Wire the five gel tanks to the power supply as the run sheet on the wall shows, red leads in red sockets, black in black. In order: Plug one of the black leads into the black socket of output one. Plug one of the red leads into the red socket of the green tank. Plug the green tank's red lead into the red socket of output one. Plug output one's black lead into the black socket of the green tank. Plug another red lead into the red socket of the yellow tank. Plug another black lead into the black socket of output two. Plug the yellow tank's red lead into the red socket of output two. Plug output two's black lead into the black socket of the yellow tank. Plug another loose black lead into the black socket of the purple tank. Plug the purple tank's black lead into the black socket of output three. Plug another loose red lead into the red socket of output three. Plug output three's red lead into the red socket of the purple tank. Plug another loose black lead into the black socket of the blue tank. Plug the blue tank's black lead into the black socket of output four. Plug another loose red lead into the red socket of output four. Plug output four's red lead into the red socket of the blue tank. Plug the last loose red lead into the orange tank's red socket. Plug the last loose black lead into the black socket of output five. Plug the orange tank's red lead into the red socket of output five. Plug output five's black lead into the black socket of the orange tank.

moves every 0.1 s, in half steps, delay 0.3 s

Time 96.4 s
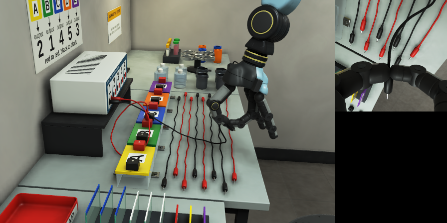C523 R541600460469595493591532528000t500487656i530626655m500508658r470626656e612430474

R416478531544470550500
R422484528543474552500
R431490521541480553500
R436496520541484553500
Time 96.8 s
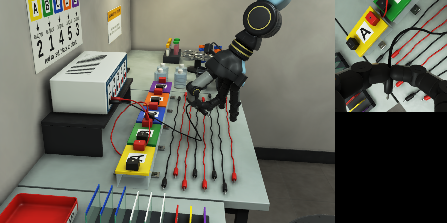C523 R521592467445583505567541562000t500487656i530626655m500508658r470626656e609430478

R438504521540486550500
R441506520539488547500e421598445
R442512519539490544500e409606468
R444522522538494542500e403614486
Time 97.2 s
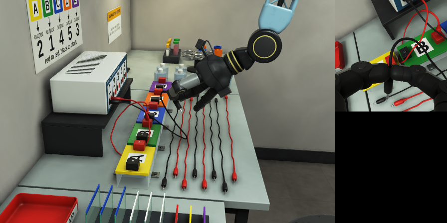C523 R505588473417554515539537584000t500487656i530626655m500508658r470626656e598440470

R444530522538496537500e405622499
R454546519537498532500e412624503
R463562515531500526500e428628487
R477564512522500518500
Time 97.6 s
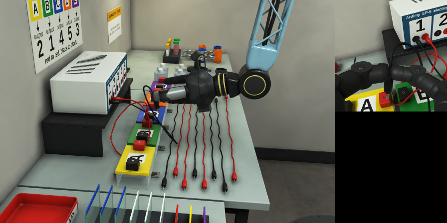C523 R492589478404521518523520595000t500487656i530626655m500508658r470626656e580461463

R491554504513500510500
R501534503504500505500
hold
R500504500
